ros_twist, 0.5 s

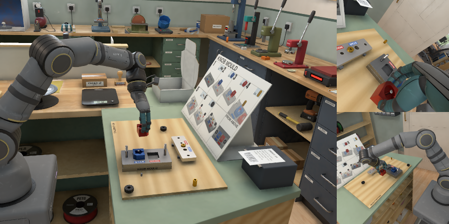R 464 123 952, 0 1 -100, 4 -100 -1, 36, tips 13 14 105, 20 63 105, 5 63 106. Base. Camera 305 -785 1398, 24 89 -39, 97 -23 5

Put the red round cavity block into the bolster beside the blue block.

twist: {linear: {x: 0.029, y: -0.139, z: -0.034}, angular: {x: 0.01, y: 0.00, z: -0.12}}
gripper: {position: 0.020}
thumb: {thumb_x: 0.004, thumb_y: 0.030, thumb_z: -0.009}
index: {index_x: -0.002, index_y: -0.015, index_z: -0.003}
middle: {middle_x: 0.000, middle_y: -0.013, middle_z: -0.004}
cmd_vel: {linear: {x: 0.000, y: 0.000}, angular: {z: 0.000}}
